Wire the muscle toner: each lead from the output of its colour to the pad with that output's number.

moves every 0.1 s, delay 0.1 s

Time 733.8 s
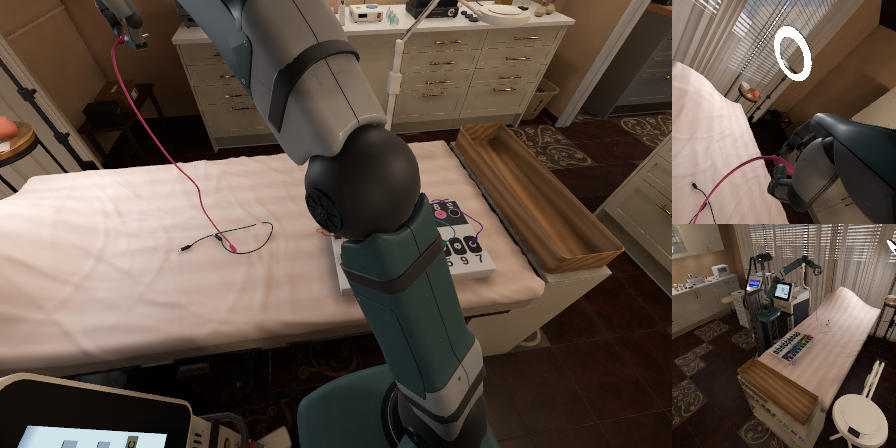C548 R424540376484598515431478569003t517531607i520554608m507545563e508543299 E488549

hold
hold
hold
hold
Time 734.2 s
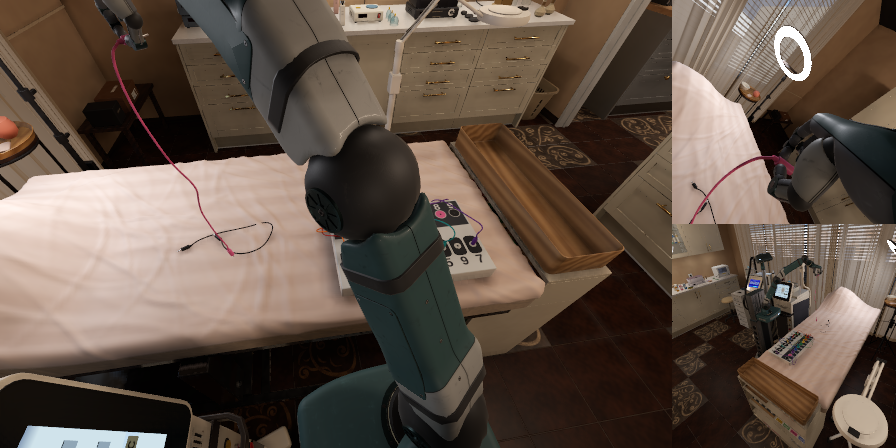C548 R424540376484598515431478569003t517531607i520554608m507545563e508543299 E488549

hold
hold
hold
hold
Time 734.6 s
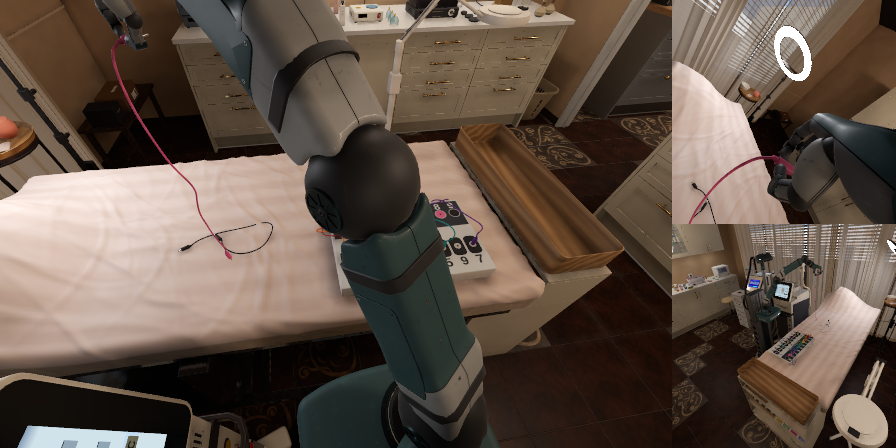C548 R424540376484598515431478569003t517531607i520554608m507545563e508543299 E488549

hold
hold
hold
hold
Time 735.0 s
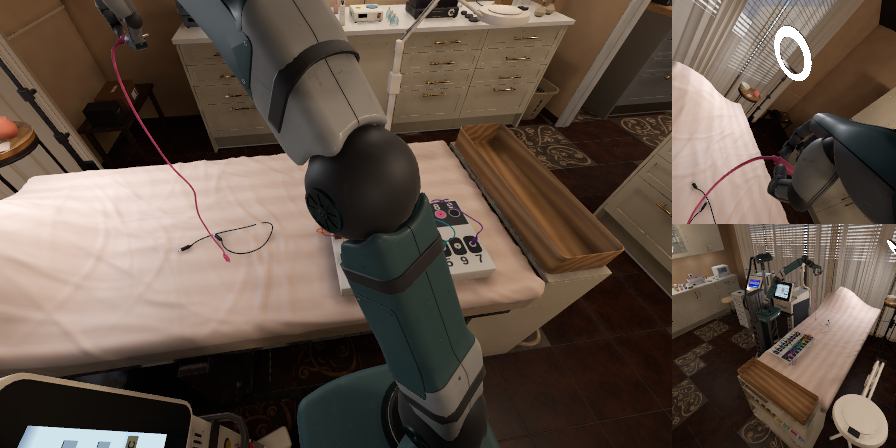C548 R424540376484598515431478569003t517531607i520554608m507545563e508543299 E488549

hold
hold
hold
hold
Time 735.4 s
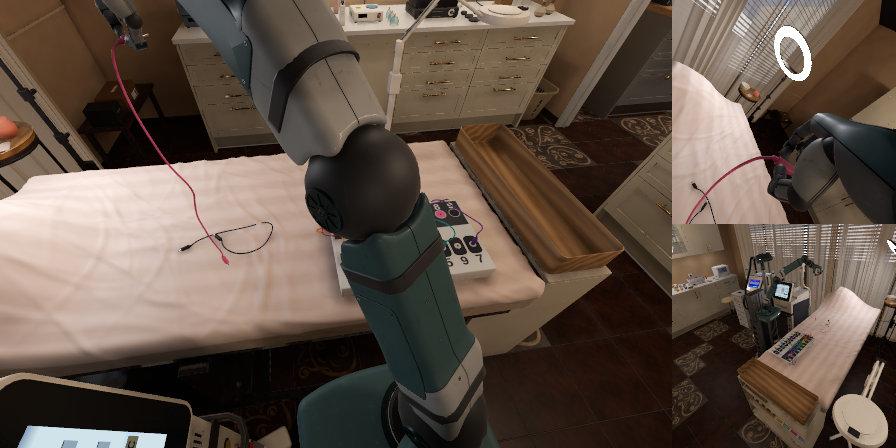C548 R424540376484598515431478569003t517531607i520554608m507545563e508543299 E488549

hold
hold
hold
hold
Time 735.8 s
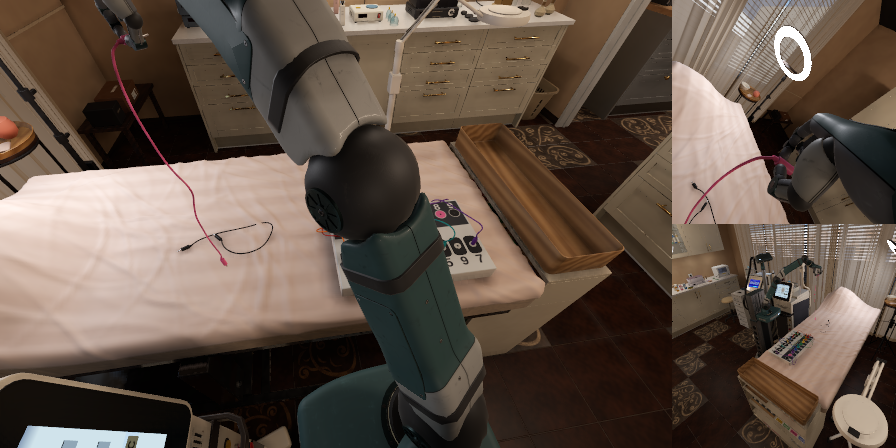C548 R424540376484598515431478569003t517531607i520554608m507545563e508543299 E488549

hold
Rt501502498
hold
hold
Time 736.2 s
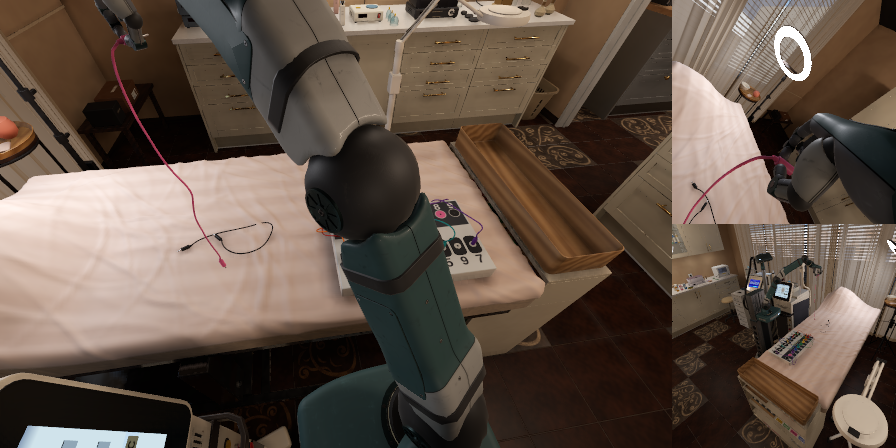C548 R424540376484598515431478569003t518532607i520554608m507545563e508543299 E488549

hold
hold
hold
hold
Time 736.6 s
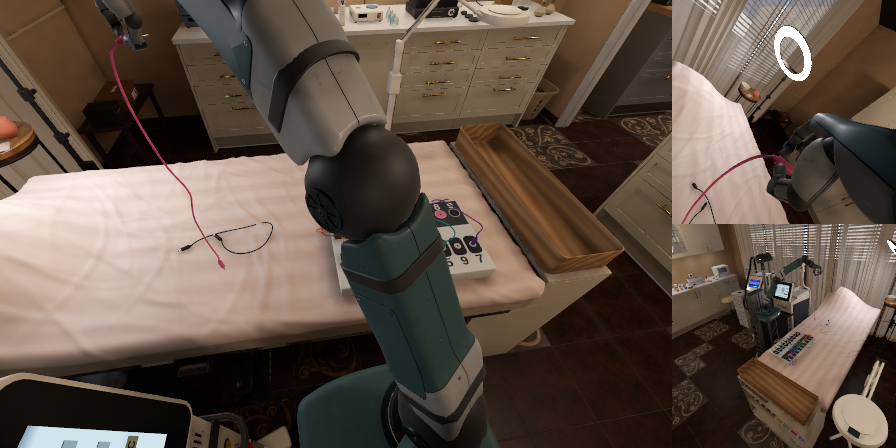C548 R424540376484598515431478569003t518532606i520554608m507545563e508543299 E488549

hold
hold
hold
hold
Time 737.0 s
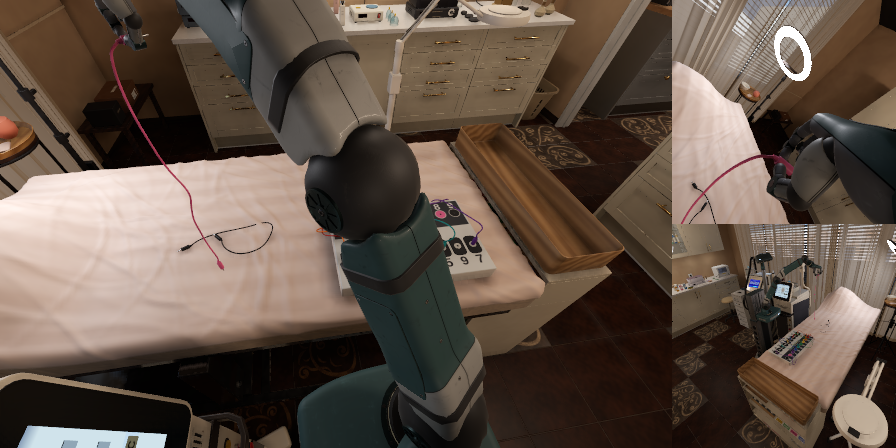C548 R424540376484598515431478569003t518532606i520554608m507545563e508543299 E488549

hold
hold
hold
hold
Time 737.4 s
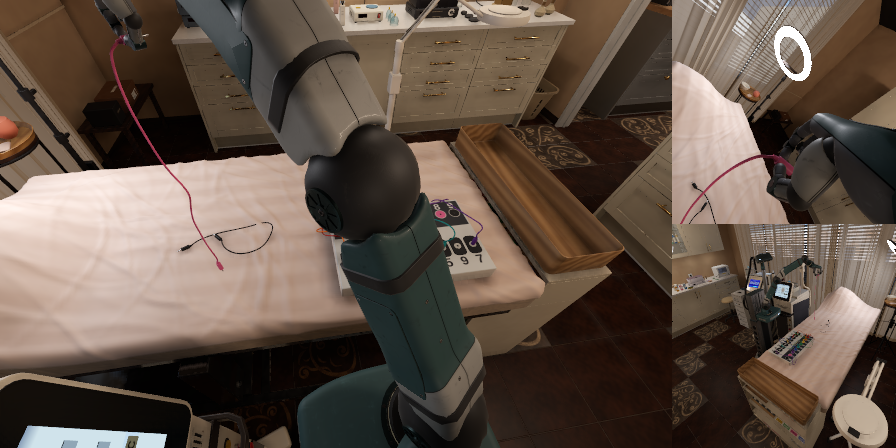C548 R424540376484598515431478569003t518532606i520554608m507545563e508543299 E488549

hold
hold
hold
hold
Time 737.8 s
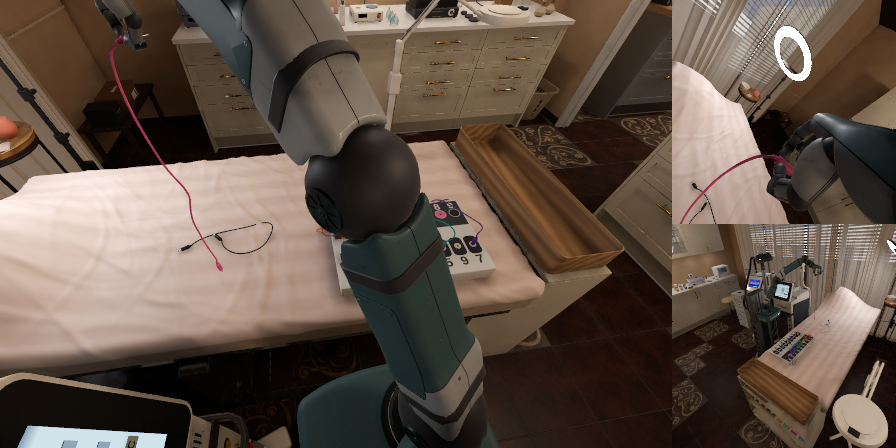C548 R424540376484598515431478569003t518532606i520554608m507545563e508543299 E488549

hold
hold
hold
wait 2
R502508502499500498500
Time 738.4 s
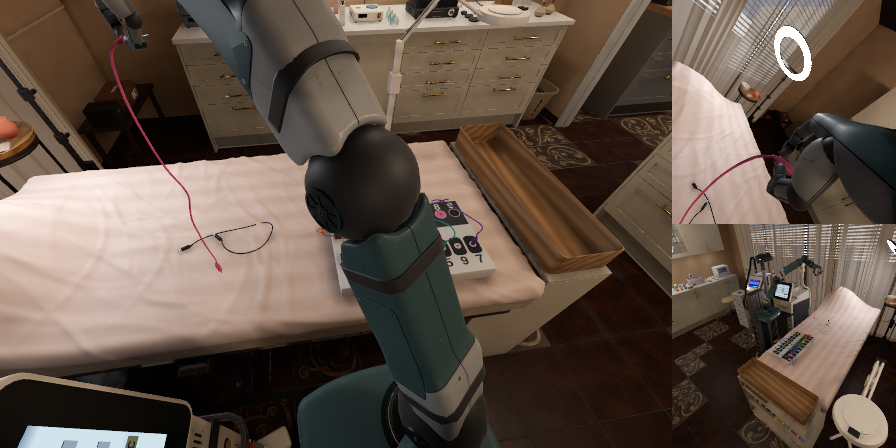C548 R424540376484598515431478569003t518532606i520554608m507545563e508543299 E488549

R504517505497501496500
R510523512494502494500
R515527519493504493500
R521529527493506494500
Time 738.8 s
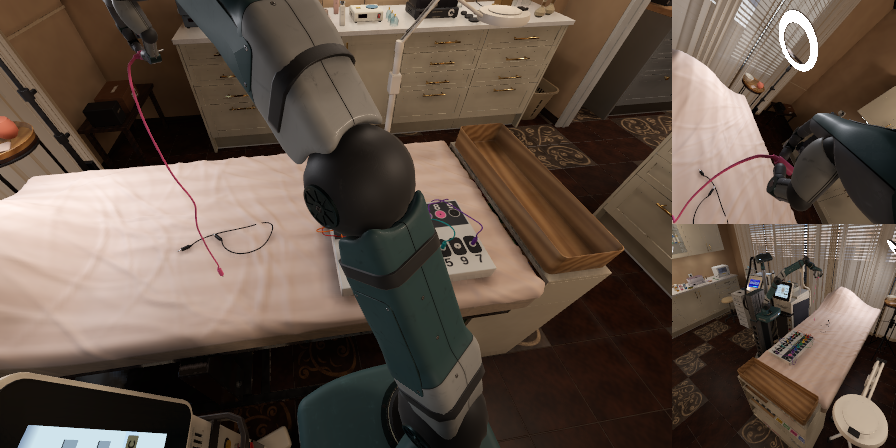C548 R427548379491599509431487571003t518532606i520554608m507545563e508544301 E488549

R526529532494507495500
R529529534496508497500
R529530534498508498500
R528531533499507498500
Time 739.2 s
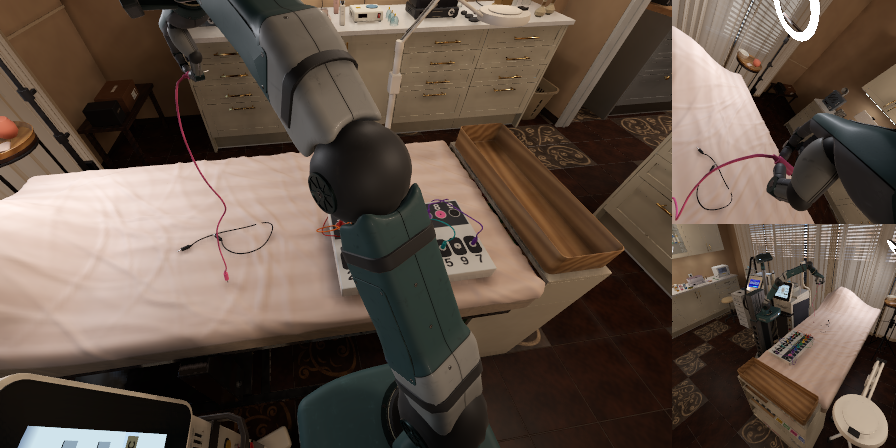C548 R438561392498600502439497579003t518532606i520554608m507545563e508546306 E488549

R527533532499507499500t499503498i500494496
R526536531499507499500t499502499i500495497
R525538529499506499500t500503499i501494497
R523540527500505499500t500503498i502493496
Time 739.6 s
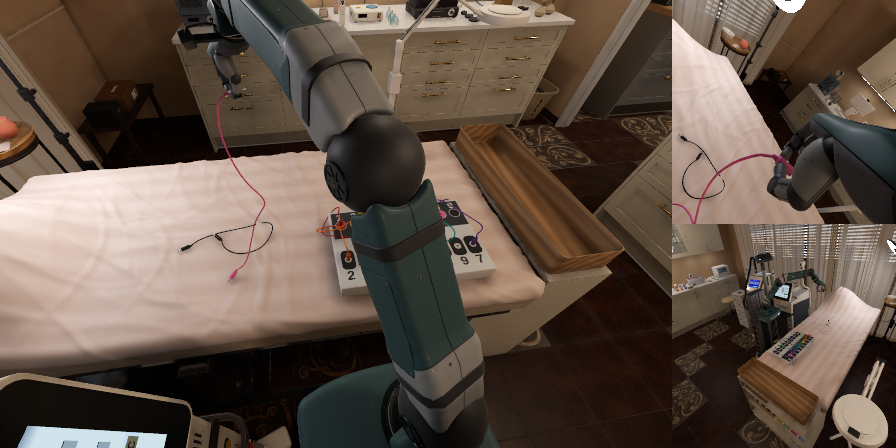C548 R449576406500600500447500585003t518532606i519554608m507545563e512547310 E488549

R522541525500505500500t500501499i501495497
R521542524500505500500t499501498i500494496
R521543523500505500500t499502498i500493496
R520544523501504500500t500501499i501495497
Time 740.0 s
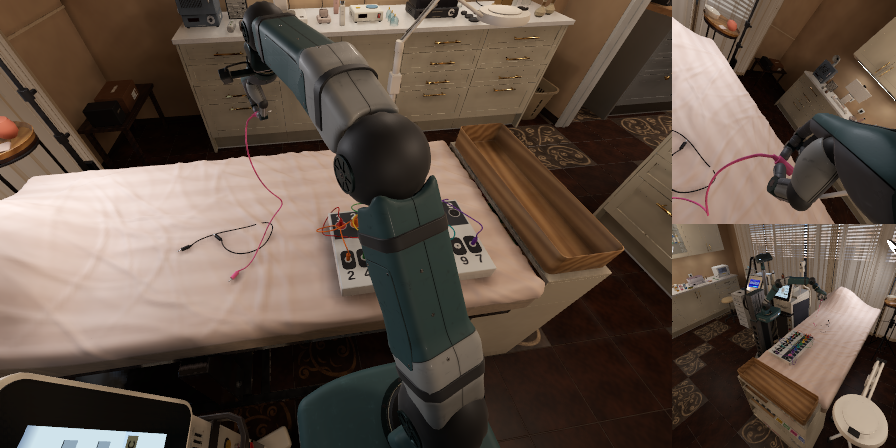C548 R458594416500600499454501589003t518532606i519554608m507545563e515548314 E488549

R520543523501504500500t500501499
R520543523500505500500t499502499i501494497
R519544523500505500500t499501499
R519544522500504500500
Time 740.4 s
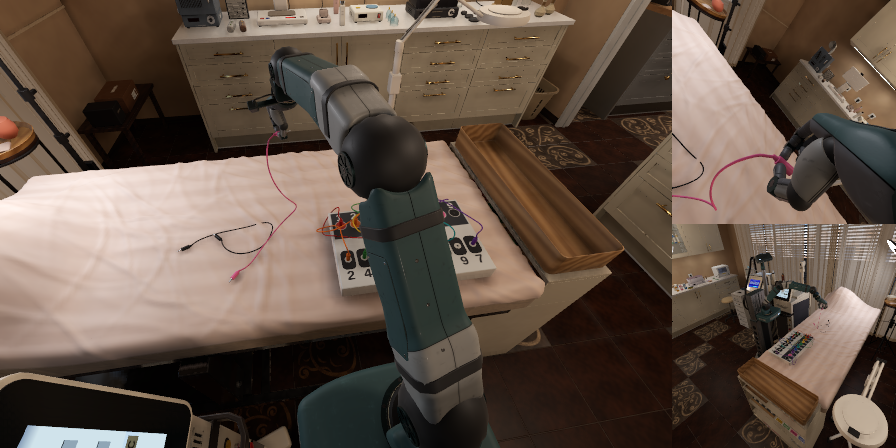C548 R466613426500600499460501592003t518532607i519554608m507545563e516552320 E488549

R519544522501504500500i501495497
R519544522501504500500
R519545521500504500500t500502498
R519545521500504500500
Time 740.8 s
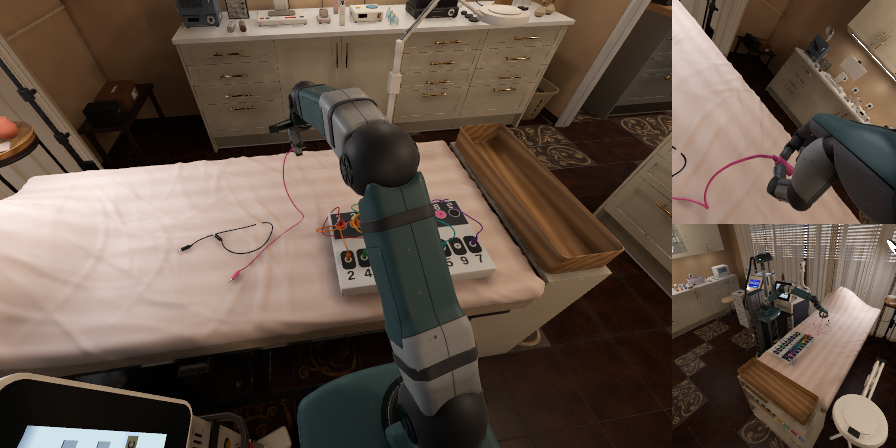C548 R475635437500600500466500594003t518532607i519554608m507545563e517561330 E488549

R519545522500504500500
R518544522501503500500i501495497
R518544521501503500500
R518544521501503500500t499503499i501494496
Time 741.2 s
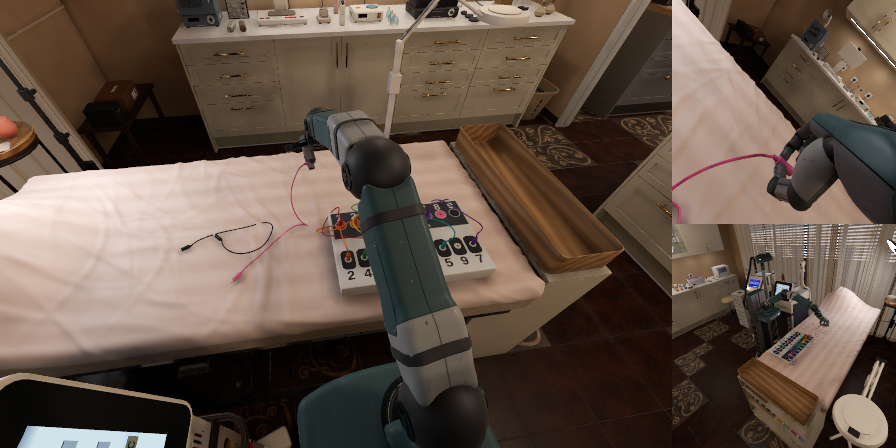C548 R482654446500600500471500596003t518532606i519554608m507545563e518573339 E488549

R518545521500504500500t500504498i502493495
R516547519500503500500t499502499i501493496
R515548516501503500500t500503498i502492495
R512548512i501491494
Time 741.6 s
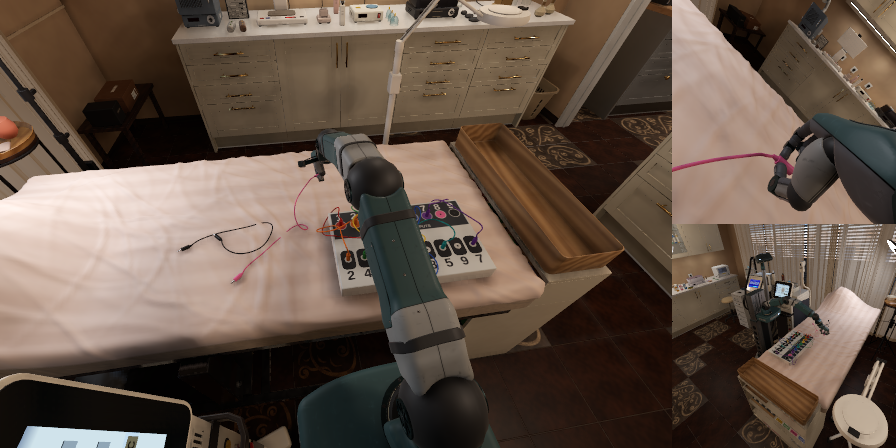C548 R488672453500600499475501597002t518533606i519554608m507545563e519586346 E488549

R508547509501501500500t500504497i502490493
R504543505t500505497
R502536502t499503497i502491494
R501527500t499500499i501494496
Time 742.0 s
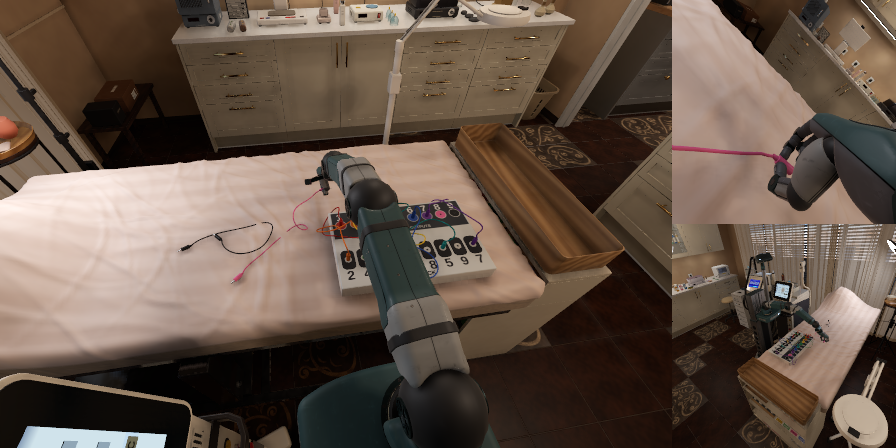C548 R491691457500600500477500597001t518533606i520554608m507545563e519601350 E488549

R500520500t499499499i500495497
R500511500i501494496
hold
hold
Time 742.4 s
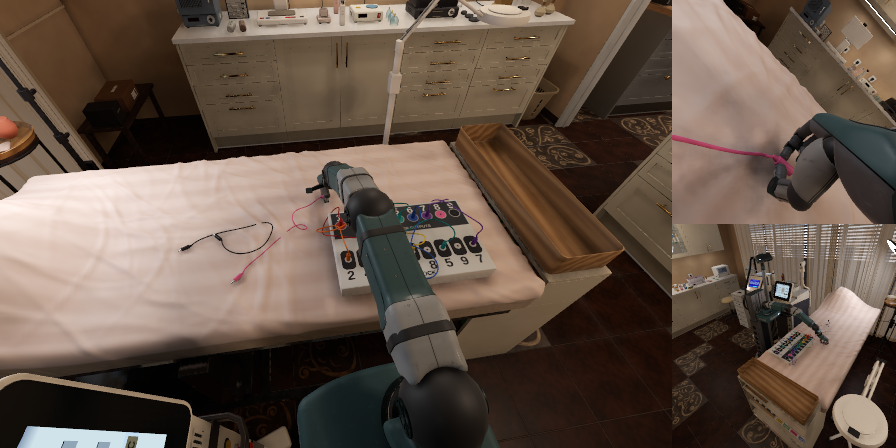C548 R491699457500600500477500597003t518532606i519554608m507545563e519608351 E488549

hold
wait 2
Ri500497498
Rt500501500i500499500
Rt500498500i500502500
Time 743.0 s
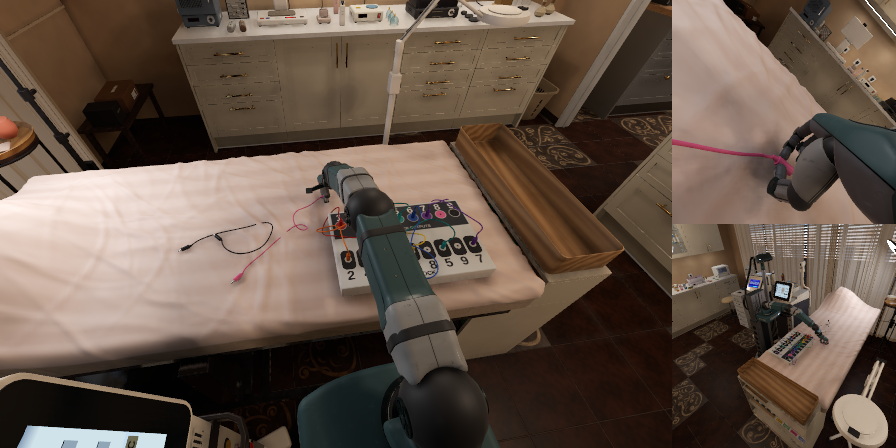C548 R491699457500600500477500597003t518531606i520554608m507545563e519608352 E488549

Rt500496500i500504500
Rt499493500i499509499m500500501
Rt498483505i498522500m500499505
Rt497485508i497523504m500498507
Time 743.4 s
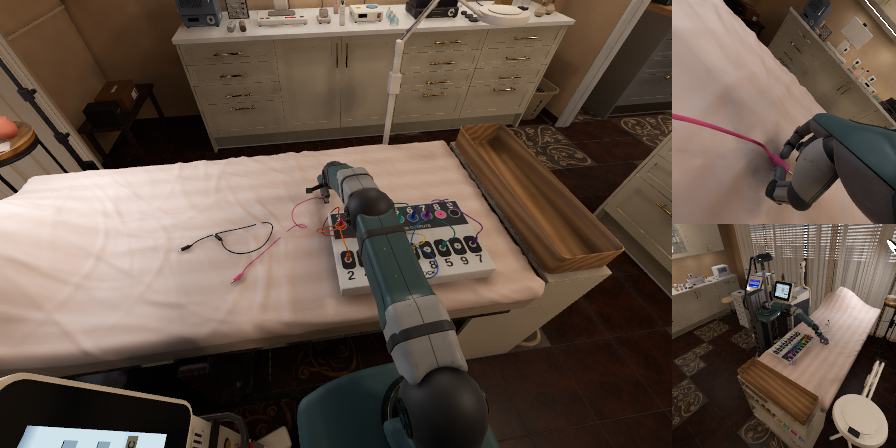C548 R491699457500600500477500597009t517527606i519558608m507545563e519608352 E488549

Rt498489503i497517504m500498508
Rt499496500m500500506
Rm500500504
hold
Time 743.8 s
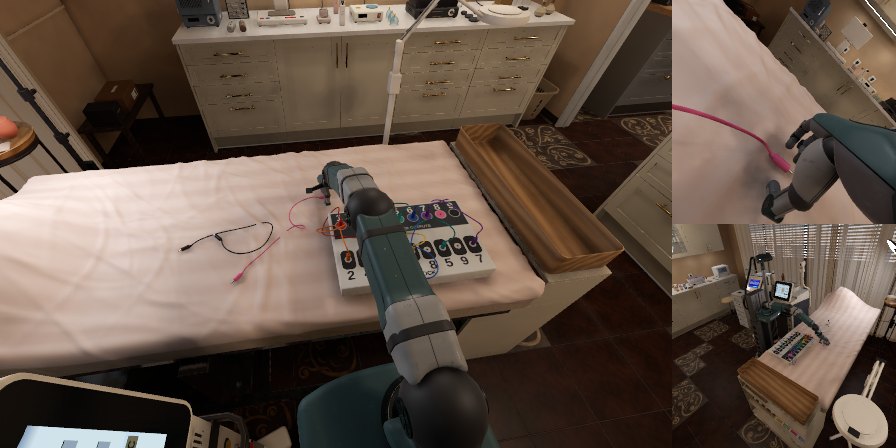C548 R491699457500600500477500597034t515513611i516581612m507543572e519608352 E488549

hold
R500499500m500500501
hold
R500498500
R500496500
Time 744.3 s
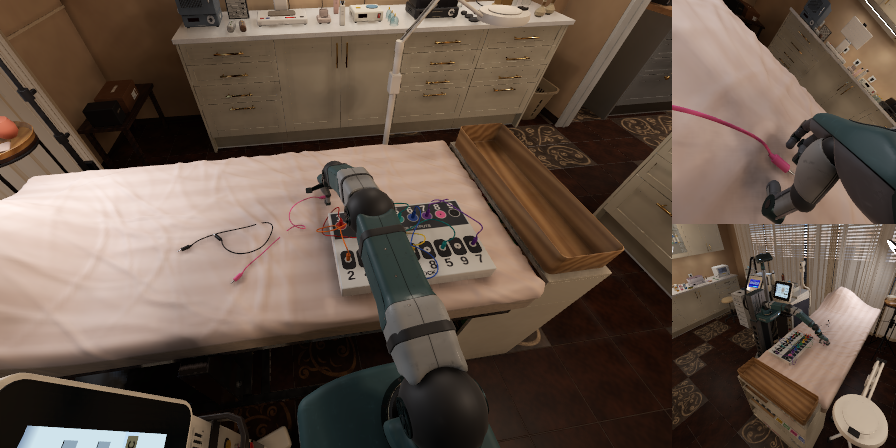C548 R491698457500600500477500597035t515512611i516581612m507543574e519608352 E488549

R500492500
R500486500
R500481500
R500478499500501501500
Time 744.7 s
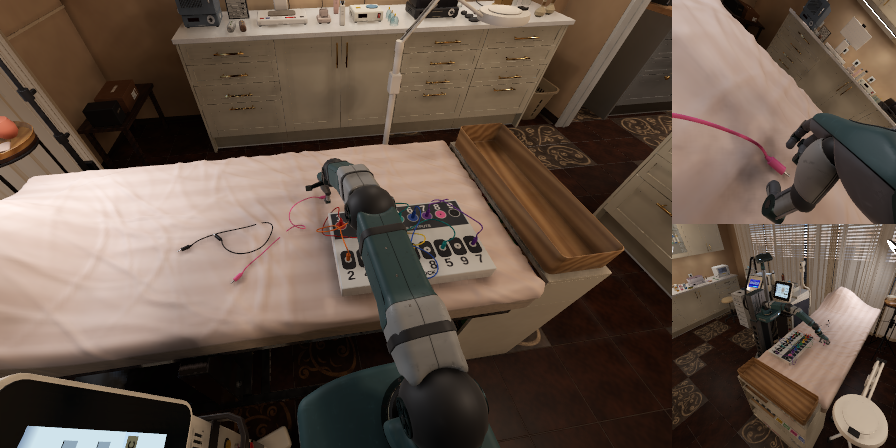C548 R491694457500600500477500597035t515512611i516581612m507543574e519604351 E488549

R497476496
R489476484499500502500
R480480471499499502500
R474489462499498502500
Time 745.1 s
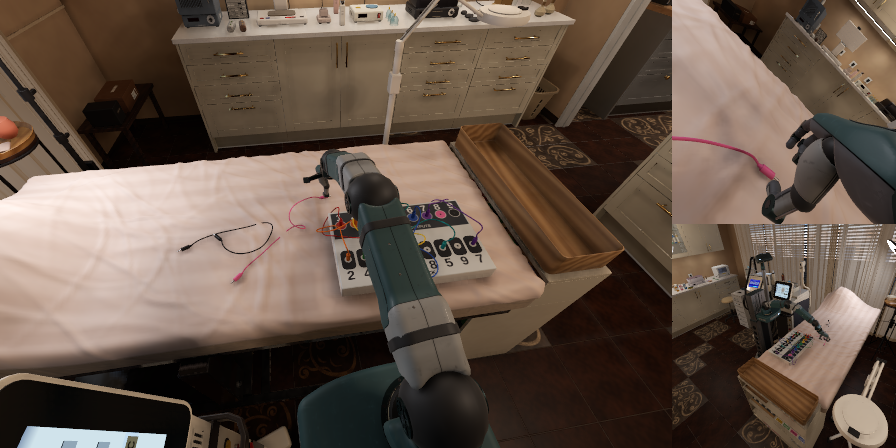C548 R489685454499600500478500598035t515512611i516581612m507543574e519595349 E488549

R471497457499497502500
R470500456499497502500
R470500456499496502500
R469500457499496502500
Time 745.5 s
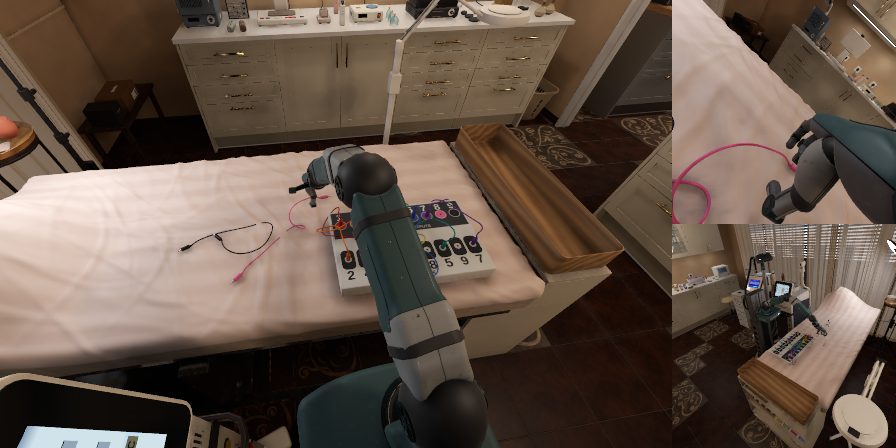C548 R476682434495600499473499596035t515512611i516581612m507543574e513576339 E488549

R469500457498496502500
R468500456498495502500
R468500455499495502500
R469500455499495502500
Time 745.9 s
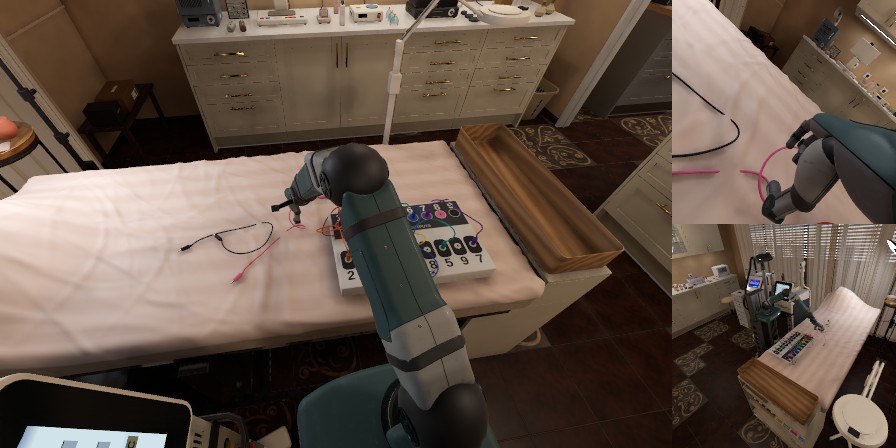C548 R464682417492600498468500595035t515512611i516581612m507543574e508570334 E488549

R469500456498495502500
R468500456498494502500
R468500456499494502500
R468500455499494502500
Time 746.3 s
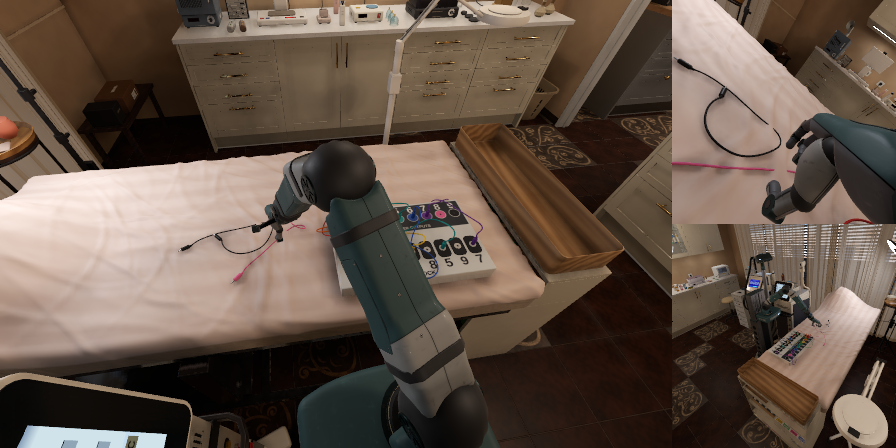C548 R451682398490599496460500592035t515512611i516581612m507543574e503564326 E488549

R469500456499493502500
R469502456498493502500
R470506458498494502500
R475514465499495502500
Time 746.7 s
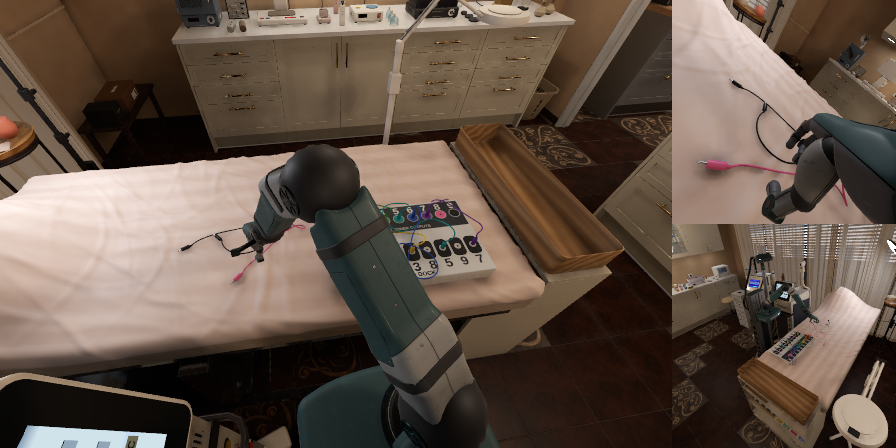C548 R438683379487599493451500587035t515512611i516581612m507543574e497561318 E488549

R481521473499496501500
R487521482499498501500
R492516490499499501500
R497509495
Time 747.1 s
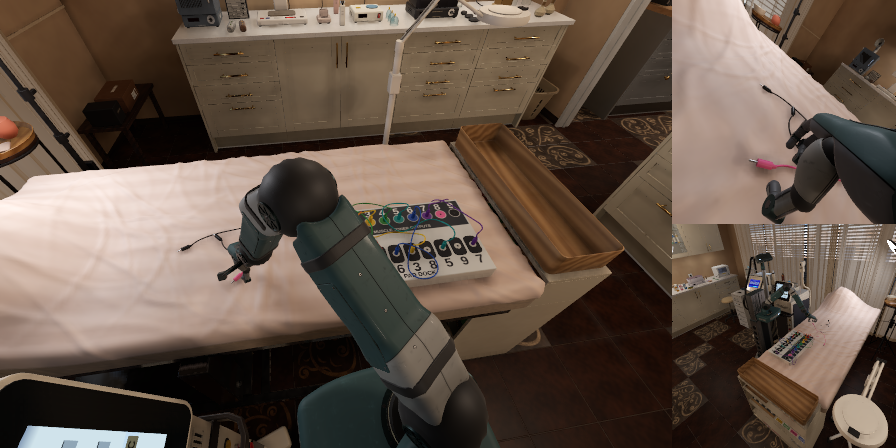C548 R430690368486599491446500584035t515512611i516581612m507543574e490565316 E488549

hold
hold
hold
Rt501507496i501492496
Rt502512496i501488496
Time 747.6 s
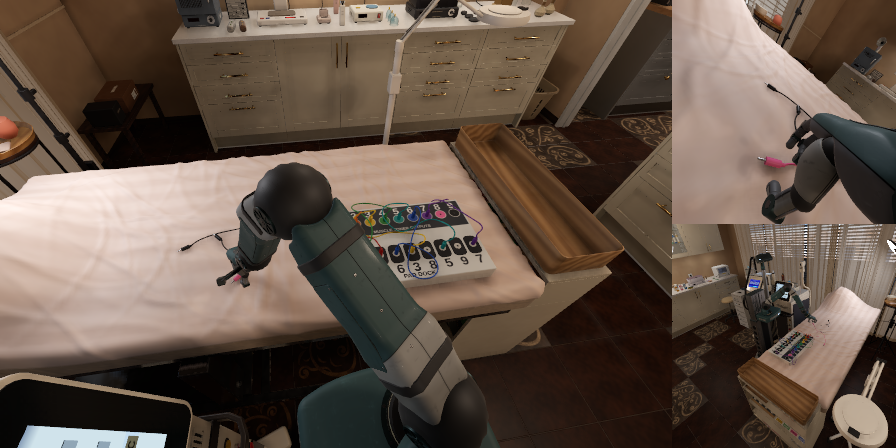C548 R429692366486598490446500584035t515513611i516581612m507543574e489566317 E488549

hold
Rt500503498i500499498
Rt500507497i501495497m500500498
R500500500t500499500i500498500m499500500
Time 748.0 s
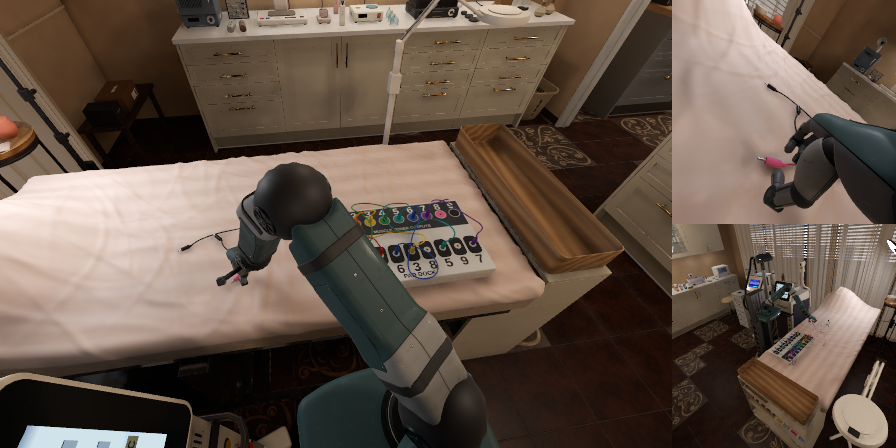C548 R429692366486598490446500584019t516523606i517571607m507543574e489566317 E488549

Rt501500500
Rt500501500i500497500
Rt500499500i500500501m500500501
Rt500500501
R499502501t500500501i500501500
